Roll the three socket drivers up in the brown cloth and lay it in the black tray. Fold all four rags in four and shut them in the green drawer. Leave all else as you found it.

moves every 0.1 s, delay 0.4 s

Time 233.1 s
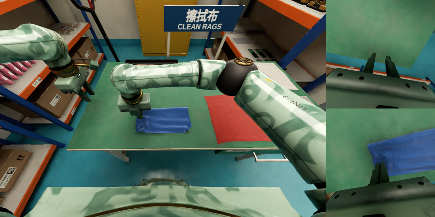C556 R475608310500600500599500512005e546549305 L421593324500600500500500400029e375523270 E500556

R524493517500483499504 L516501512e513497514
R524494518500483499500 L517502512e515497515
R524495519500483500503 L518502512e516497515
R525496519500483500500 L518502512
R524498518500483500500 L519502512
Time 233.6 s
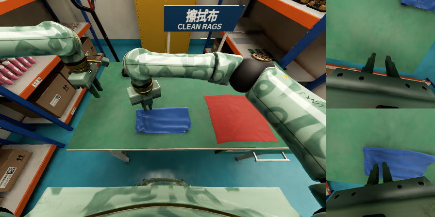C556 R485602318499600500591501542016e555547306 L428593331500600499500499400029e381522278 E500556

R522499518500483500500 L519503512
R520499518500484500503e512509498 L519503513
R520499518500484500500 L519503513
R520500518500483500500 L520503512
R520500518500483500500 L522503512500500499500
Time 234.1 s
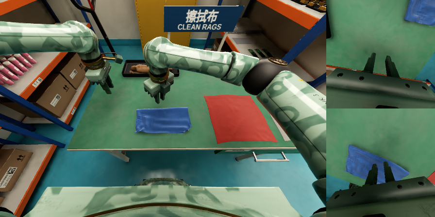C556 R498601328499600500572501569019e565550306 L438595338500600499500499400029e390522287 E500556

R520500519500483500503 L523504512
R520500520500483500500 L524505512500500500500
R520501521500483500500 L525505512
R520502521500483500500 L526506512500500500500e528504513
R521502521500483500500 L526506513
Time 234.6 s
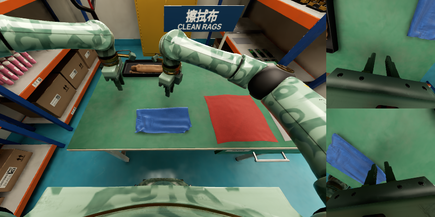C556 R509601338499600499547501588025e571553305 L449597345500600499500499400029e401523294 E500556

R521502522500483500500 L527506513500500500500
R519503522500484500503 L527506512
R515503517500487500500 L522504509500500500500
R511502511500491500500 L515503506
R505500506 L508501503
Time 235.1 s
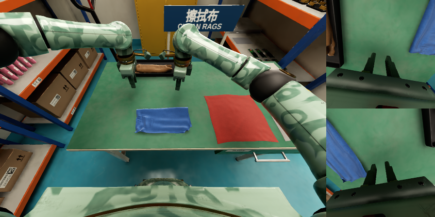C556 R520601350499600498517502599025e573556304 L463600352500600498501498400029e415526301 E500556

R501500502501499500500
hold
R500499499
hold
hold
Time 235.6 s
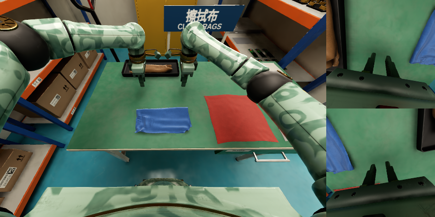C556 R526603357500600497499503600028e572557304 L472602356500600497501497400029e426530305 E500556

hold
B500498500
B499492500
B497484500
B495476500
B494468500
B493461501
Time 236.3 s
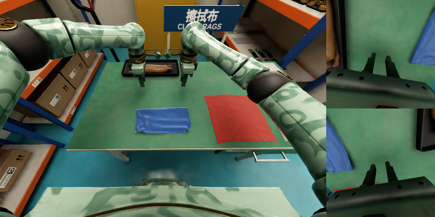C556 R527603357500600498499502600028e572557304 L472603356500600498501498400029e426530305 E500556

B492455501
B491450500
B491446500
B490443501
B490441501
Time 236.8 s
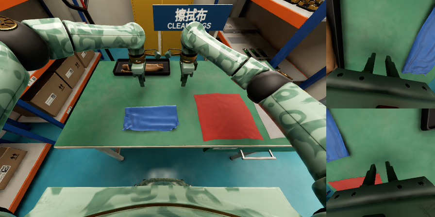C556 R527603357500600498499502600028e570557304 L472603356500600498501498400029e424530305 E500556

B490441501
B489442500
B489444500
B491446500
B492451501
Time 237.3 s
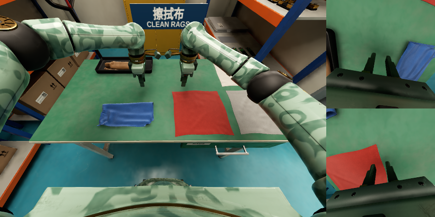C556 R526603357500600498499502600028e569557304 L472602356500600498501498400029e423530305 E500556

B492456501
B493462500
B495469500
B496478500
B497486500
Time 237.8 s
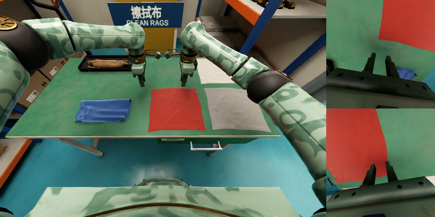C556 R526603357499600498499502600028e570557304 L472603356500600498501498400029e423530305 E500556

B499494500
hold
hold
hold
hold
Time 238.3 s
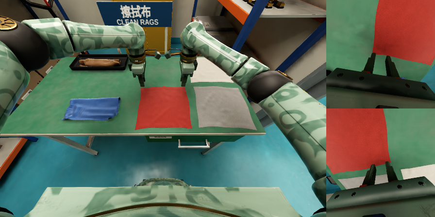C556 R526603357499600498499502600028e572557304 L472602356500600498501498400029e426530305 E500556

R501503503 L500503502
R501508508 L498508505
R502514511 L498513508
R503518511 L498517509
R502521509 L499520507
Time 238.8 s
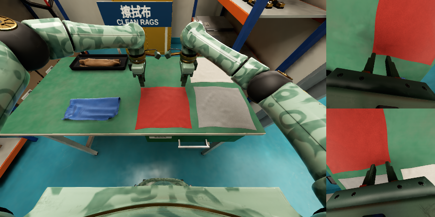C556 R526603357500600498499502600028e572557304 L472603357500600498501498400029e426530305 E500556

R501521507 L500521506
R500517505 L500517504
R500512502 L500511501
R500506500 L500505500
hold
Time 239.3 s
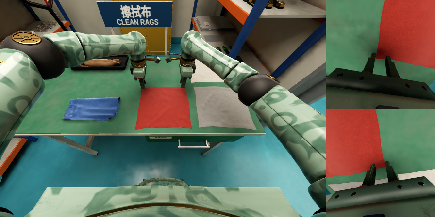C556 R528612363500600497499503600028e567560304 L471612361500600497501497400029e430536306 E500556

R500499500500501500500
hold
hold
hold
R500500499 L500500499
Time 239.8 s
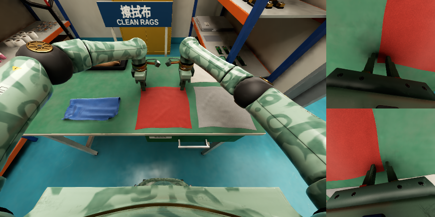C556 R528617364500600498499502600028e565562303 L471616362500600497501497400029e432541306 E500556

R500501499 L500502499
R500502499 L500502499
R500502499 L500502499500501500500
R500502499 L500502499
R500502500 L500502499
R500503500 L500503500
